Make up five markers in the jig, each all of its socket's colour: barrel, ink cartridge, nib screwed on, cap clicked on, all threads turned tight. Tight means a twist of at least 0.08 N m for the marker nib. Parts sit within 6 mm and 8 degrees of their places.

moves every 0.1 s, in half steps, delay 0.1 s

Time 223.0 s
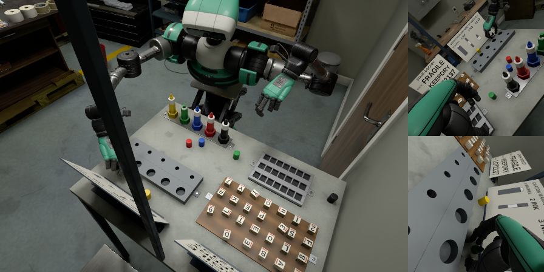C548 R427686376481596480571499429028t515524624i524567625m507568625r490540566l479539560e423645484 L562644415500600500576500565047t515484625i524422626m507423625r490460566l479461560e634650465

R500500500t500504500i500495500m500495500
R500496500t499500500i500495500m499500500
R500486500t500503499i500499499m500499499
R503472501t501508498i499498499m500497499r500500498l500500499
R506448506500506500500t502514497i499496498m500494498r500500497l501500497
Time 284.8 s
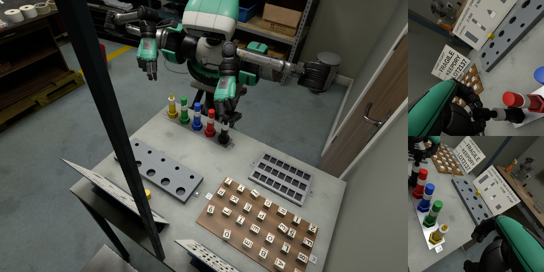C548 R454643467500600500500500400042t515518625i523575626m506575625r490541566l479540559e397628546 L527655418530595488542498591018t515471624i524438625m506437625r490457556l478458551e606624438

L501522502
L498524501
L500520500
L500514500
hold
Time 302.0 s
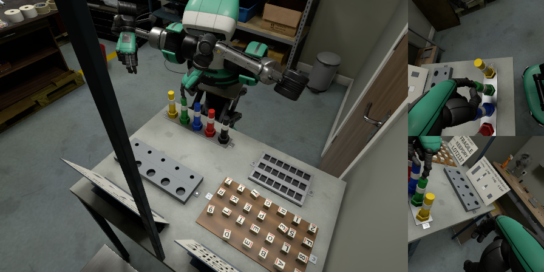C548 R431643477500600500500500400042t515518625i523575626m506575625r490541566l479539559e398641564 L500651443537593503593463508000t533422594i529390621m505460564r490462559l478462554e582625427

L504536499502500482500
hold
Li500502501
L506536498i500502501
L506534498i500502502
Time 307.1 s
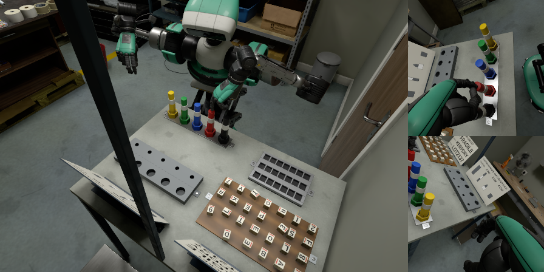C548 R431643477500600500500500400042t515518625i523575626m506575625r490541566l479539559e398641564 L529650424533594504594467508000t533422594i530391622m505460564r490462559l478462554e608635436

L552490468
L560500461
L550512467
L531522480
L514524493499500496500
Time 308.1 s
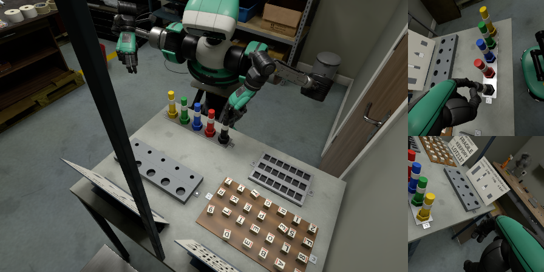C548 R431643478500600500500500400042t515518625i523575626m506575625r490541566l479539559e398641564 L543651416537593503592463508000t533422594i528389621m505460564r490462559l478462554e615637440

hold
Li501502501
Li502502501
L503524497502502487500
L501510497501502496500
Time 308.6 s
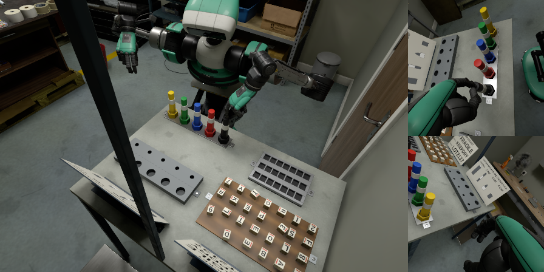C548 R431643478500600500500500400042t515518625i523575626m506575625r490541566l479539559e398641564 L543652416535593504593464509000t533422594i528390621m505460564r490462559l478462554e615638441

L501488497501502497500
L500460500501500497500
L497430503i500499500e474466486
L497412503499500496500i499499500
L499418503
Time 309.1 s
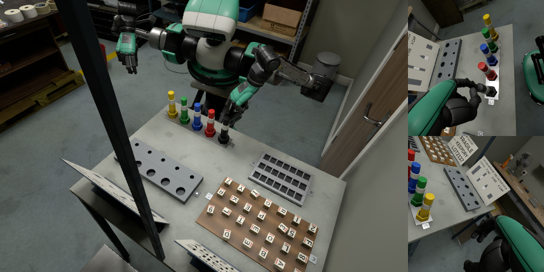C548 R431643477500600500500500400042t515518625i523575626m506575625r490541566l479539559e398640564 L543642415534594504594466508000t533422594i530391622m505460564r490462559l478462554e611633439

L500442500
L501468497
L502486499
hold
hold
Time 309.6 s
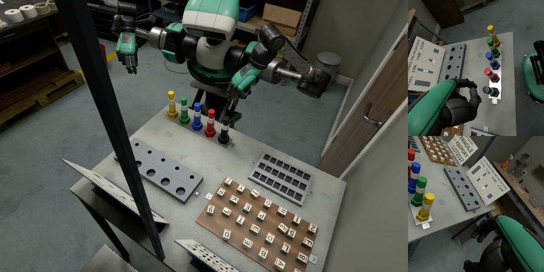C548 R431643477500600500500500400042t515518625i523575626m506575625r490541566l479539559e398640565 L543630415534594504593465508000t533422594i529390622m505460564r490462559l478462554e608629437

hold
hold
hold
hold
hold
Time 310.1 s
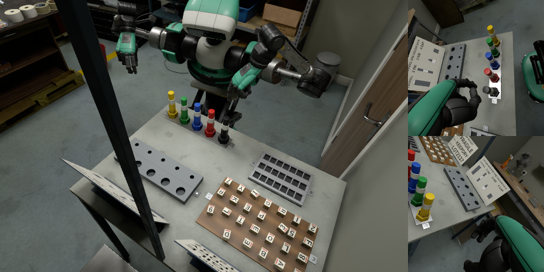C548 R431643477500600500500500400042t515518625i523575626m506575625r490541566l479539559e398640565 L543631415535594504593465508000t533422594i529390622m505460564r490462559l478462554e608629437

hold
hold
hold
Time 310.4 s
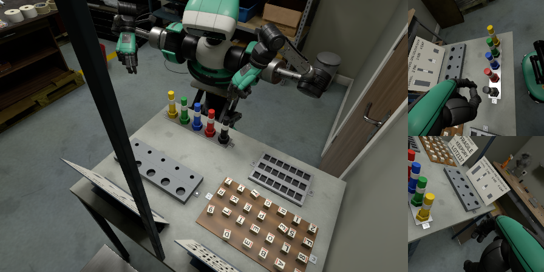C548 R431643477500600500500500400042t515518625i523575626m506575625r490541566l479539559e398640565 L543631415535594504593465508000t533422594i529390622m505460564r490462559l478462554e608629437

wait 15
L500500500
done
